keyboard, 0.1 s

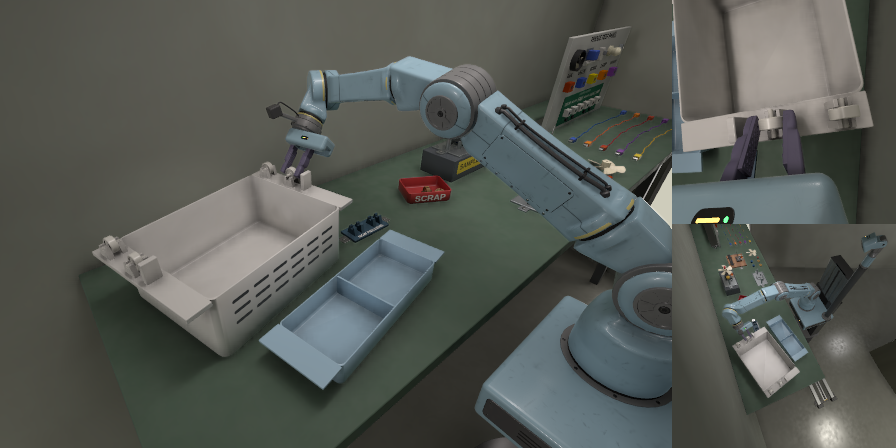R -105 343 739, -40 72 -57, -81 1 58, 26. Base. Camera 1387, 0 55 83, 100 0 0

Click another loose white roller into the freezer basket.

> f5 x26
